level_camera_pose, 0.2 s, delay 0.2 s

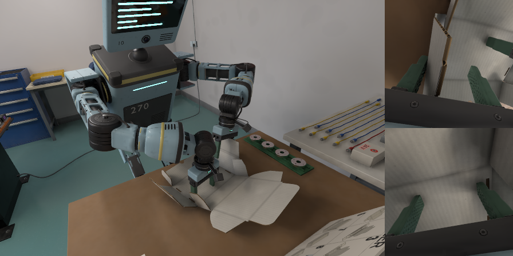R -6 559 570, -7 100 7, -73 0 -68, 84. L 82 493 702, -18 97 -18, -71 -25 -66, 64. Base. Camera 575, -4 46 89, 100 9 0
R498640393493600507427500432084 L521623426482597482429475434064 B500500500

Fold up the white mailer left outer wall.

R498644393493599508427500432084 L518622422482597483429475434063
